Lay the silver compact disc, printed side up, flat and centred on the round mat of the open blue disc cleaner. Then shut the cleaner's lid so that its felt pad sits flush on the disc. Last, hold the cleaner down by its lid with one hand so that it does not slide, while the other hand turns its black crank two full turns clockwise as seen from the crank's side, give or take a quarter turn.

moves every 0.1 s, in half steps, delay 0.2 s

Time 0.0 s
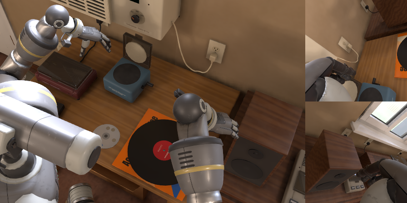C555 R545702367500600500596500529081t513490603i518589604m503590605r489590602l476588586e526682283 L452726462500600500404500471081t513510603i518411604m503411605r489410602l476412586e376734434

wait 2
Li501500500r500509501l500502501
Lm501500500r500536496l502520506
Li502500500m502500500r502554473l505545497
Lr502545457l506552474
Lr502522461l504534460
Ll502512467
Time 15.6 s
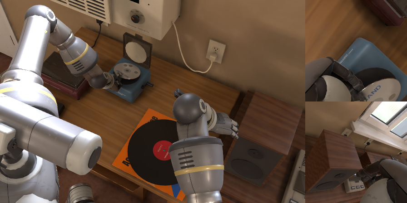C555 R546702367500600500596500529081t513490603i518589604m503590605r489590602l476588586e526682283 L469787485555526579522404516000t513467605i520454605m506456606r491465547l482465542e413687459

L498498498t500503500i500497500m500497500
L495500493t500506499i500493500m500493499r500500502l500501502
L491500487r500501505l500502504
L488500483t500504500i500496501r500501504l500501503
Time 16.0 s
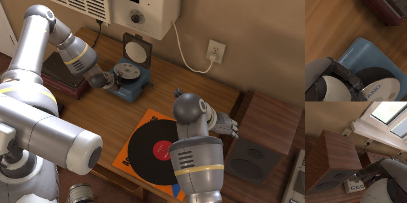C555 R546702367500600500596500529081t513490603i518589604m503590605r489590602l476588586e526682283 L469787484555526579522404516003t513469605i520452605m506453606r492465547l482465542e412687459

L488500483i500500501l501501505
L488500485i500501500r500499503
L488500485r500499503
L493500489r500500503
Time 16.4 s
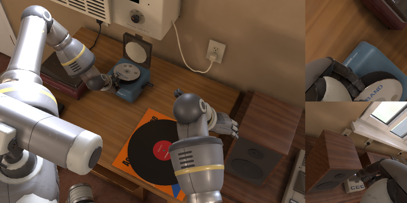C555 R545702367500600500596500529081t513490603i518589604m503590605r489590602l476588586e526682283 L467787481555526579522404516014t513474605i520447606m506448605r492466551l482467547e409688459

Lr500500502l500500501
hold
Lr500500501
hold
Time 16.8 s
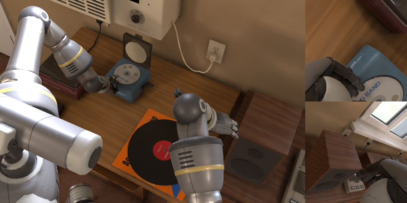C555 R545702367500600500596500529081t513490603i518589604m503590605r489590602l476588586e526682283 L465787479555526579522404516013t513474605i520448605m506448605r492466555l482467550e408688459

Le488506499
Le480514498
Le476514497
L496494500t500503499i500496500m500496500
L490484497502500502500t500507499i500493500m500493500
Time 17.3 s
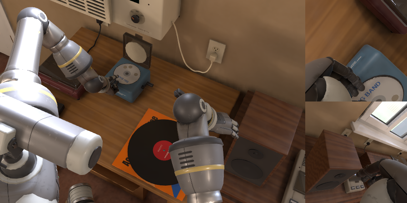C555 R545702367500600500596500529081t513490603i518589604m503590605r489590602l476588586e526682283 L465787479555526579522404516013t513474605i520448605m506448605r492466555l482467550e405690459

L482474498510508505500t500510500i500490500m500490500e406544478
L473468505519520508500t500512500i500489500m500489500e375564461
L463470522533536515500t500512500i500488500m500489500e377562449
L458474538548552523500t500512500i500488500m500489500
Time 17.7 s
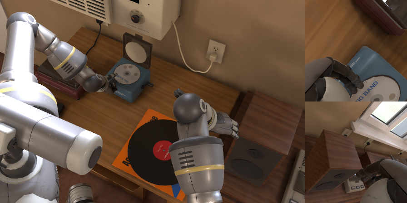C555 R546702367500600500596500529081t513490603i518589604m503590605r489590602l476588586e526682283 L463783479558524578525404511028t513481604i520440605m506440605r492466555l482467550e387699454

L457478548557560528500t500512500i500489500m500489500
L459478550559562528500t500512500i500489500m500488500
L460476552559562528500i500492500
L462476552560562526500
